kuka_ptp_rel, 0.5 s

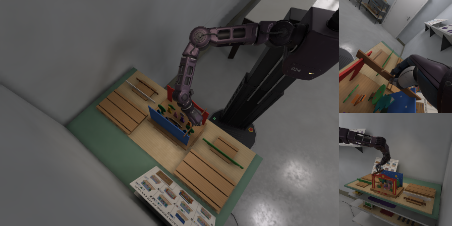R joints 50 79 -84 83 137 -49 -96, 381 -370 1062, 2 6 -100, 36 93 6, 0, tips 12 32 104, 21 44 106, 4 44 105, -9 36 47, -18 35 43. Torso joints 926. Base. Camera 773 -382 1953, -40 -14 -90, -33 94 0

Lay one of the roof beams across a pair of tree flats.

PTP_REL {A1 -0.87, A2 -0.84, A3 -0.03, A4 -1.01, A5 0.56, A6 0.47, A7 -1.07}
GRIP(0.6)
